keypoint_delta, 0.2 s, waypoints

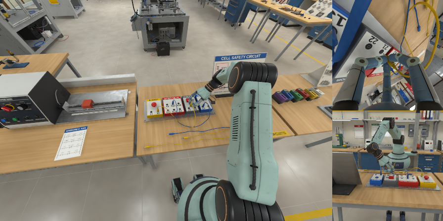R 185 626 505, -60 76 -24, -71 -64 -28, 7, tips 0 -9 143, 12 4 144, -12 4 144. Base. Camera 715, 0 81 58, 100 0 0

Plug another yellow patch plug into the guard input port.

R497506502497497496506505500t500501500i491499496m510499495 B500500500
